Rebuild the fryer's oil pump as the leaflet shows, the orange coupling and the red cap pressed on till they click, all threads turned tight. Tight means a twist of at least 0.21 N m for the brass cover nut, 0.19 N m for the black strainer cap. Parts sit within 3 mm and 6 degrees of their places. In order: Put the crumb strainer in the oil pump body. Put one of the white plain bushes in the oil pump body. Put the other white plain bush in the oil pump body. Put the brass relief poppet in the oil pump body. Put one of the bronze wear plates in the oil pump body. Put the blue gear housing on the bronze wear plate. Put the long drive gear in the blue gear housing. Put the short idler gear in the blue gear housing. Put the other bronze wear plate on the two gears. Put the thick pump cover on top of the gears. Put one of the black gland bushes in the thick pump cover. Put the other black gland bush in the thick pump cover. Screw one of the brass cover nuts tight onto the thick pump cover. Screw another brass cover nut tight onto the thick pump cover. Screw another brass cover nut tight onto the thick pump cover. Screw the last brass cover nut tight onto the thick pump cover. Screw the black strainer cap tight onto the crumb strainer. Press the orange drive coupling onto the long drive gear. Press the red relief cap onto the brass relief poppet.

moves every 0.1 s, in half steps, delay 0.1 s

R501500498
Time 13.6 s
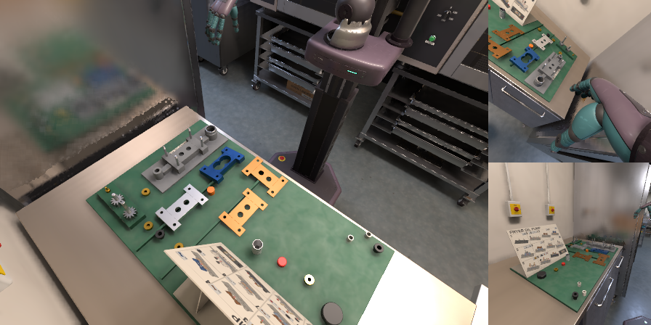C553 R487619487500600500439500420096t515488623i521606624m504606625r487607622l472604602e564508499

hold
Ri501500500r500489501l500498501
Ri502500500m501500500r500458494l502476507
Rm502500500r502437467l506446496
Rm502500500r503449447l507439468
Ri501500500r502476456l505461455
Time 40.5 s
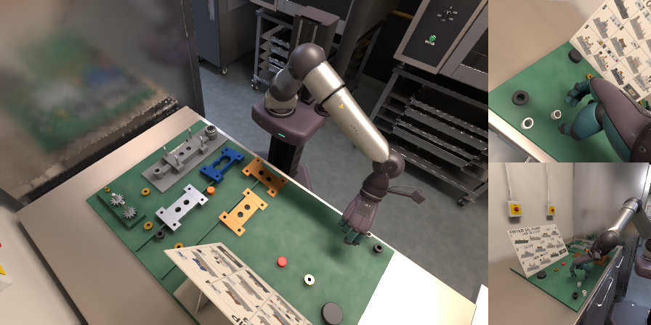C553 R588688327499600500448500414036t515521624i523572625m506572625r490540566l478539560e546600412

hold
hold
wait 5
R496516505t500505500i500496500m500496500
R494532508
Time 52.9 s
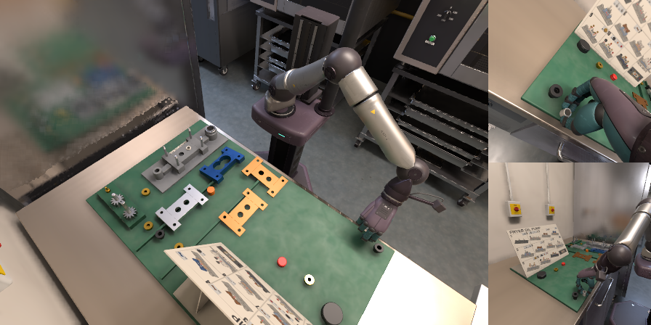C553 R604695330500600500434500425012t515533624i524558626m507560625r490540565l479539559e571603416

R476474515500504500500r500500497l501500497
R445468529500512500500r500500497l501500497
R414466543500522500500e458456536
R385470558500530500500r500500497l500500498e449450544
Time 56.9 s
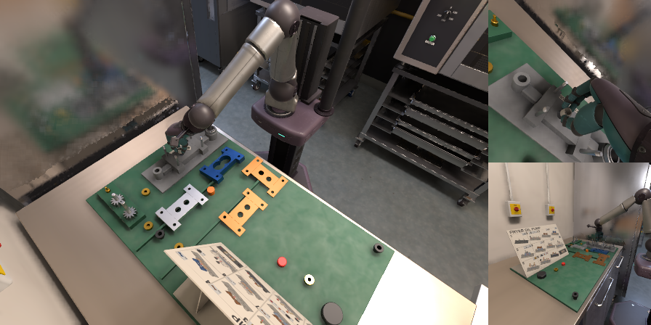C553 R446683404500600500414500551011t515533624i524558625m506560625r490542557l478542552e528584440

R502522501
R500514503
hold
hold
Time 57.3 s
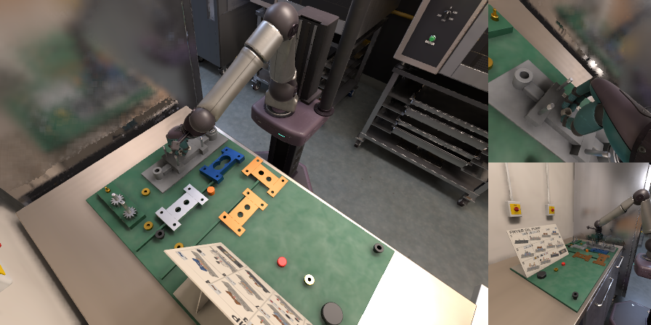C553 R446687404500600500414500551011t515533624i524558625m506560625r490542557l478542552e527584438

hold
hold
Rt501504499i500498499
R500498503t500502500i500499500m500499500
Rt500499500i500501500m500501500
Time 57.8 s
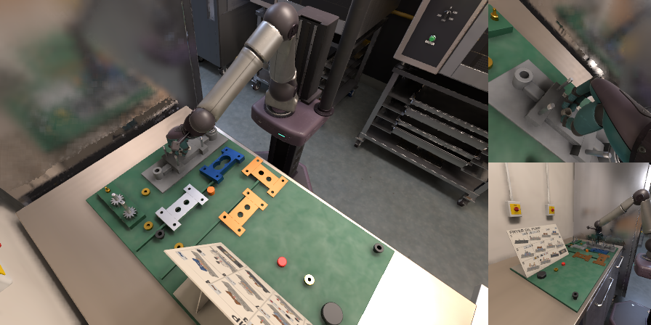C553 R445687404500600500414500551011t515533624i524558625m506560625r490542557l478542552e527584438

R502492501t500497500i500503500m500503500
R502474501t500495500i500505500m500505500
R506448499t500491500i500513500m500510500r500500503l501498503
R522420491t500494500i500510500m500507500r500499504l500499503
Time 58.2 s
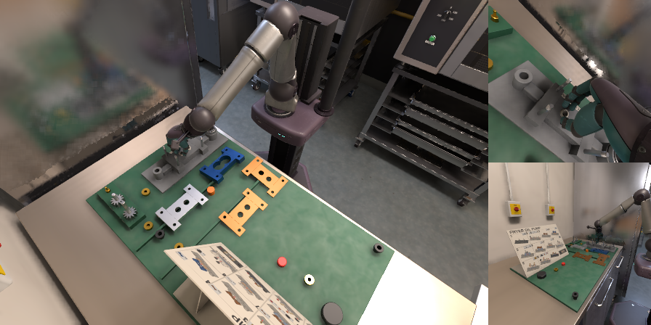C553 R446683404500600500414500551022t514528624i524564625m506566625r490542557l478541552e528584440

R537404478i500506500r500499503l501498505
R524410445r500498504l500500503
R495430418r500498504l500500503
R446462403500492500500l500500502
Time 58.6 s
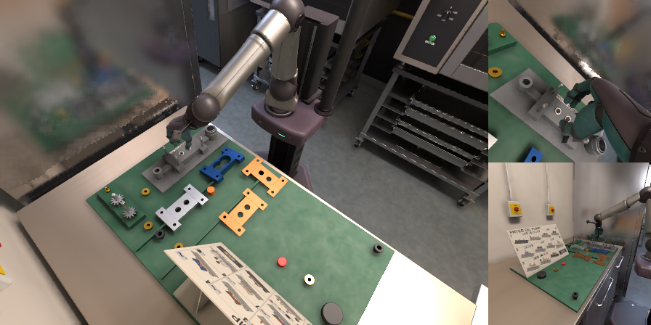C553 R449669397499600500414500551031t514524624i524570625m506570625r490540563l478540557e531582443

R405488407500482500500r500500502
R377504421500464500500t501500500r500500502e419546441
R361514431498450499500l501500501
R355520439497440500500r500500501
